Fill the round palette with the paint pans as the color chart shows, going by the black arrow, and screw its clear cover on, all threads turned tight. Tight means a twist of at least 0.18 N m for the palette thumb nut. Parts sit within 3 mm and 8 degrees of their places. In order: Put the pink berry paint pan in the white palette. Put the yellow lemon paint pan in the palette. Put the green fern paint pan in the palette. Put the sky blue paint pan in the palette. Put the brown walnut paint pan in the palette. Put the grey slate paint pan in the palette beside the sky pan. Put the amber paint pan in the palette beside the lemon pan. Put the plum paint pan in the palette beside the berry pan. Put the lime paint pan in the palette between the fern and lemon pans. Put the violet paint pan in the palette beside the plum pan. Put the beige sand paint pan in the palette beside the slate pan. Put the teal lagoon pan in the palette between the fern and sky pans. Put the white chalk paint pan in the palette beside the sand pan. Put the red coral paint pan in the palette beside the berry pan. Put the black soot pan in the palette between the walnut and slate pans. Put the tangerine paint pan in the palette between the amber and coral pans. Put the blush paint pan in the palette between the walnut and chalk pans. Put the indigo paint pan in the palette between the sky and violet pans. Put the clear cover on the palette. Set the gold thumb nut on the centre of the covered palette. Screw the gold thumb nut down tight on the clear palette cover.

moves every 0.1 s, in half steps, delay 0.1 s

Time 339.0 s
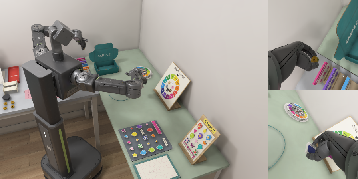C540 R522788608500600500562500578017t513519604i513558605m505538553r492535547l482535543e506722517 L397768707500600500494500400018t512476604i519447605m504445605r492465547l482465543e320716672

hold
hold
B500498506
B500494515
Lt501488497i500505499m501508497r499499500 B500488527
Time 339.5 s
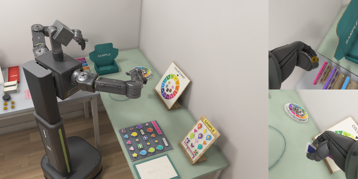C540 R522788609500600500562500579017t513519604i513558605m505538553r492535547l482535543e506723518 L396768707500600500495500400018t512476604i519447605m504445605r492465547l482465543e319716672

B501484537
B501480547
B501477556
B501474564
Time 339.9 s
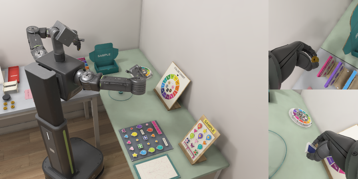C540 R521788620500600500553500585017t513519604i513558605m505538553r492535547l482535543e515723528 L385768705500600500505500400018t512476604i520447605m506445605r491464547l482465543e313716661

B502471570
L500498498 B503469574
B503468578
B502467580
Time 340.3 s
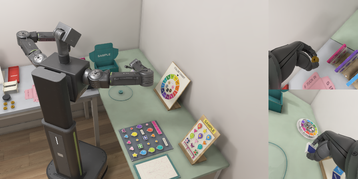C540 R515788641500600500535500594017t513519604i513558605m505538553r492535547l482535543e528723549 L365768696500600500525500403018t512476604i520447605m506445605r491464547l482465543e303716639

B502467580
B502468578
B503469574
B502471570
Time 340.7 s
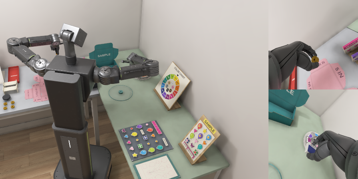C540 R503788663500600500512500599017t513519604i513558605m505538553r492535547l482535543e537723577 L345768681500600500548500412018t512476604i520447605m506445605r491464547l482465543e297716611

B502473564
B501477556
B501480547
B501485538
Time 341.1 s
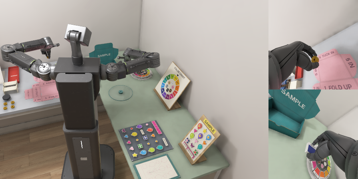C540 R490788679500600500492500600017t513519604i513558605m505538553r492535547l482535543e540723601 L331768666500600500564500423018t512476604i520447605m506445605r491464547l482465543e298716588

B500489527
Lt502487497m499508497 B500493516
hold
hold
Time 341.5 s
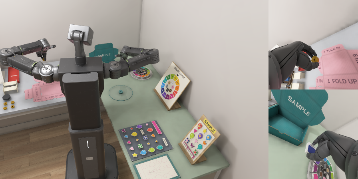C540 R483788685500600500484500599017t513519604i513558605m505538553r492535547l482535543e540723612 L326768659500600500570500429018t512476604i520447605m506445605r491464547l482465543e300716578

hold
hold
hold
hold
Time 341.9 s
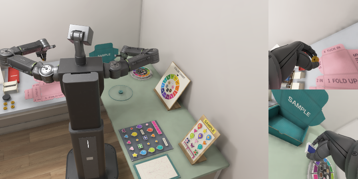C540 R483788685500600500483500599017t513519604i513558605m505538553r492535547l482535543e540723612 L325768658500600500570500429018t513476604i520447605m505445605r491464547l482465543e300716578

R520506510500486500500
R542514523500470500500
R572526539498454500500
R593532554500442500500
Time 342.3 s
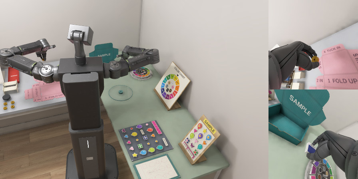C540 R487790688500600499474501597017t513519604i513558605m505538553r492535547l482535543e540723611 L325768658500600500570500429018t513476604i520447605m505445605r491464547l482465543e300716578

R609540563500436500500
R615544567504436501500
R608556563504440501500
R593566554505448503500
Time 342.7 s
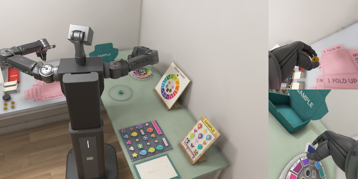C540 R504797698501600498443502582017t513519604i513558605m505538553r492535547l482535543e539726613 L326768658500600500570500429018t513476604i520447605m505445605r491464547l482465543e300716578

R562572535505464503500
R535568519504478503500
R515546505
R506524499
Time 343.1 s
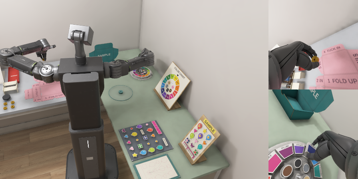C540 R514808704499600499428500570017t513519604i513558605m505538553r492535547l482535543e533735621 L326768659500600500570500429018t513476604i520447605m505445605r491464547l482465543e300716578

hold
R498502498502500498500 Lt500488496i499505498
hold
hold
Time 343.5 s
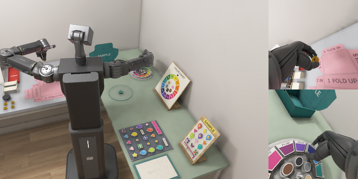C540 R515810704500600500428500569017t513519604i513558605m505538553r492535547l482535543e531738622 L326768658500600500570500429018t513476604i520447605m505445605r491464547l482465543e300716578

hold
R498502500
R498506500
R498510500
R498512500
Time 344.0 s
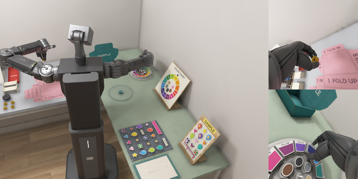C540 R515811704500600500428500569017t513519604i513558605m505538553r492535547l482535543e531738622 L326768658500600500570500429018t513476604i520447605m505445605r491464547l482465543e300716578

R500512498
R500510498
hold
hold
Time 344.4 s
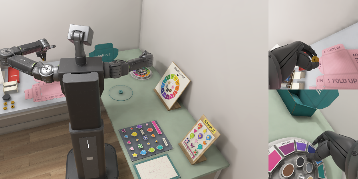C540 R515813705500600500428500569017t513518604i513558605m505538553r492535547l482535543e530739623 L326768658500600500570500429018t513476604i520447605m505445605r491464547l482465543e300716578

hold
Rt501509499i501491498 Lt499488497
Rt500503500i500497500
Rt500499500i500501500
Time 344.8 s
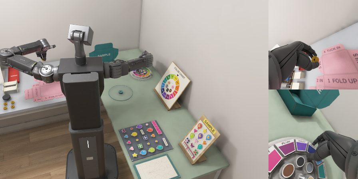C540 R515813705500600500428500569017t513518604i513558605m505538553r492535547l482535543e530740623 L326768658500600500570500429018t512477604i520447605m505445605r491464547l482465543e300716578

Rt500499500i500501500
Rt500498500i500502500
Rt500498500i500502500
Rt500498500i500502500
hold
Ri500502500m500499504r500500503l500498502
Ri500502500m500500505r500499503l500499502
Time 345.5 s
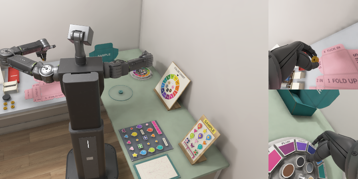C540 R515814705500600500428500569022t513515604i513562605m505538553r492535547l482535543e530740623 L326768658500600500570500429018t512477604i520447604m505445605r491464547l482465543e300716578

Ri500502500m500500505r500499506l500498505
Rm500500505l500499503
Rm500499504r500499504
R498492498m500499504r500500503l501500503
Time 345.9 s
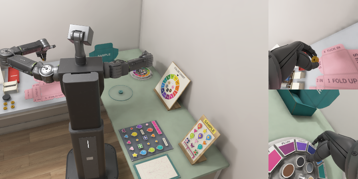C540 R515813705500600500428500569023t513514604i513564605m505537559r492534553l482533547e530740623 L326768658500600500570500429018t512477604i520447604m505445605r491464547l482465543e300716578

R498486498
R500478498
R501472496l500500501e504480501
R501466496 Lt501487497i499504499
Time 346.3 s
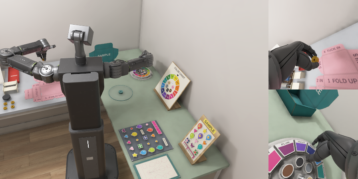C540 R515812705500600500428500569023t513514604i513564605m505536562r492534555l482533550e531739622 L326768658500600500570500429018t512477604i520447604m505445605r491464547l482465543e300716578

R498458498
R498452498
R500448498
R500460498
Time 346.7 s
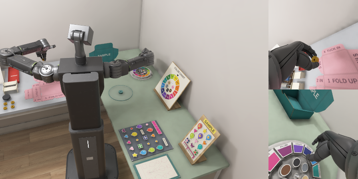C540 R515806705500600500428500569023t513514604i513564605m505536562r492534556l482533550e532735621 L326768658500600500570500429018t512476604i520447605m505445605r491464547l482465543e300716578

R498476498
R498490498
hold
hold
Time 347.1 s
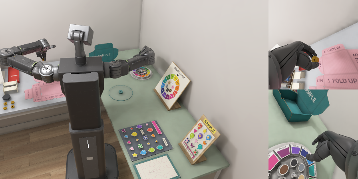C540 R515801705500600500428500569023t513514604i513564605m505536562r492534556l482533550e533733620 L326768658500600500570500429018t512476604i520447605m505445605r491464547l482465543e300716578

hold
Rt500498501i500504501m500500504
Rt500490501i502512501m499505519
Rt500482500i504517500m499524536
Rt500479498i506520498m498544537
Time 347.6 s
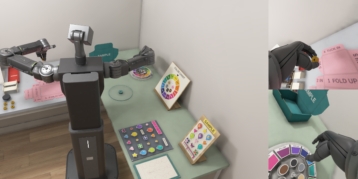C540 R515801705500600500428500569033t513509605i514571607m506537574r492534556l482533550e533733620 L326768658500600500570500429018t512476604i520447605m505445605r491464547l482465543e300716578

Rt500484498i505514498m500548523
Rm502530506
Ri502503499m502515500
hold
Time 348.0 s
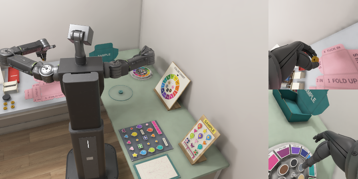C540 R515801705500600500428500569081t512490603i519589604m505585605r492534556l482533550e533733620 L326768658500600500570500429018t512476604i520447605m505445605r491464547l482465543e300716578

R497498493t500502501i500496501m500496501
R490496471500494500500t500508501i500490501m500488500
R479494443500488500500t500511501i500487501m500488500
R466490409500478500500t500511501i500495500m500496500
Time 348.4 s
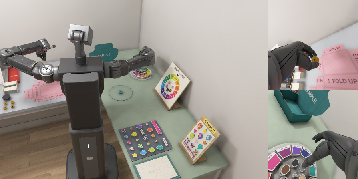C540 R514801703500600500427500568075t512493604i520582606m505580605r492534556l482533550e534732620 L326768659500600500570500429018t512476604i520447605m505445605r491464547l482465543e300716578

R457488383500470500500i500496500m500497500
R450486367498460500500t500504499
R447486360498454500500t500495499m500497500
R445484358498448502500t500496499m500499500
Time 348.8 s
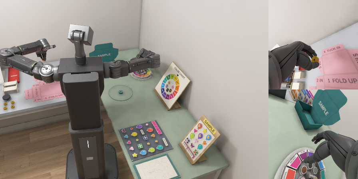C540 R507799685500600500416500555060t513503605i520576605m505576605r492534556l482533550e542730608 L326768658500600500570500429018t512476604i520447605m505445605r491464547l482465543e300716578

R445482358498446502500t500499500i500501500
R447480359498442502500t500507500i500498500m500498500r500500499l500500499
R449480359498440502500t500501500i500499500m500500499r499500500l501500500
R449482359498440502500i500500499m500499500l501500500
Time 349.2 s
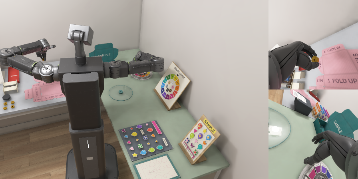C540 R499797662501600500404500527059t512503605i520575606m505574605r492534555l482533550e548729595 L326768658500600500570500429018t512476604i520447605m505445605r491464547l482465543e300716578

R449486359498440502500t500503500i500497500m500498500r500500499l500500499
R449500361498444502500t500500499i500501500m500501500r500499500l499500500e508502451
R451518361498448502500t500501500i500499500m500499500e507504458
R453540370498454502500i500501500m500502500r500500501l500500501e502506470
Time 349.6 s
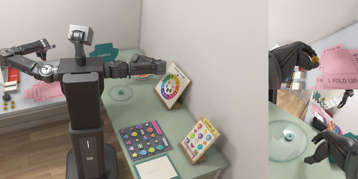C540 R491795640500600500400500495058t513504605i520574605m505574605r492534555l482533549e551728586 L326768658500600500570500429018t512476604i520447605m505445605r491464547l482465543e300716578

R458556385498462500500e501506486
R468562416498472500500i500501500
R480560447
R491542474500492502500
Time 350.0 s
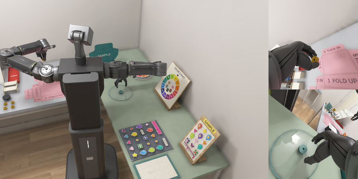C540 R484804623501600500403501475059t512503605i520575605m505575605r492534556l482533550e551729582 L326768658500600500570500429018t512476604i520447605m505445605r491464547l482465543e300716578

hold
hold
R501502496
hold
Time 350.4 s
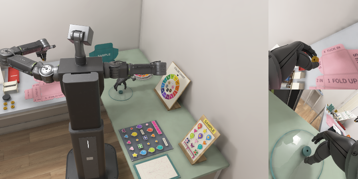C540 R484808621500600500404500473059t512503605i520575605m505575605r492534556l482533550e551730584 L326768658500600500570500429018t512476604i520447605m505445605r491464547l482465543e300716578

hold
R498514498t500504500i500494500m500494500
R498526498500498498500t500509500i500488500m500489500
R498534498t500510500i500488500m500488500
R498534498t500510500i500488500m500488500
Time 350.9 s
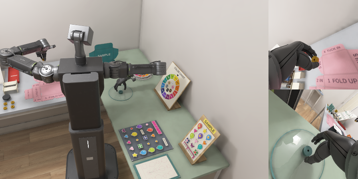C540 R484810621500600500404500473051t513507605i520570605m505570605r492534556l482533550e551730585 L326768658500600500570500429018t512476604i520447605m505445605r491464547l482465543e300716578

R498524498t500510500i500490500m500489500
R500516498t500510500i500495500m500495500
Rt500503500i500499500m500498500
R500504498t500505499i499498499m500498499r500500499l500500499
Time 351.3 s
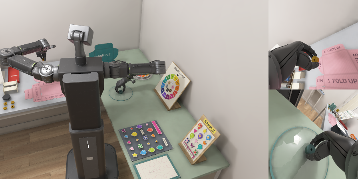C540 R483815621501600500404500472029t513516605i520558606m505558606r492534556l482533550e550731588 L326768658500600500570500429018t512476604i520447605m505445605r491464547l482465543e300716578

Rt501510497i499494498m500494498r500500497l501500498
Rt501514496i499492498m500493497
Rl501500498
Rt501515497i499492499m500492498r500500498l501500498
Rr500500498
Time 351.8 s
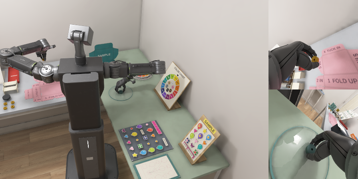C540 R483815621501600500404500472028t513517604i520557605m505558605r492534553l483533548e550731588 L326768658500600500570500429018t512476604i520447605m505445605r491464547l482465543e300716578

Rr500500498l500500498
hold
Rt501516497i499493498r500500498l500500498
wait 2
R500482498t501516496r500501498l500501499
R504464501500504500500
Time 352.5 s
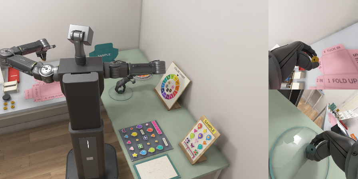C540 R483815621501600500404500472027t513517605i520557605m505557605r492533550l482533545e550731588 L326768658500600500570500429018t512476604i520447605m505445605r491464547l482465543e300716578

R513440517500514500500
R523426535500528500500
R538422561500542500500
R552428584500552500500r499501499l500501499
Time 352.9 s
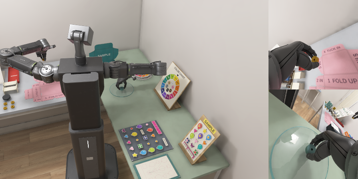C540 R486806624501600500402500481027t513517604i520557605m505557605r492534548l482534544e551730583 L326768658500600500570500429018t512476604i520447605m505445605r491464547l482465543e300716578

R561442602500558500500
R566454614500562500500
R570464618502562500500
R571470621502564500500
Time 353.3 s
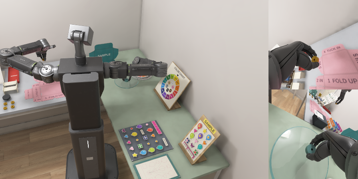C540 R495797641500600499401500514027t513517604i520557605m505557605r491535547l482535543e552728579 L326768658500600500570500429018t512476604i520447605m505445605r491464547l482465543e300716578

R573474619502564500500
R574476617502564500500
R576480616500564498500
R576484616500566498500
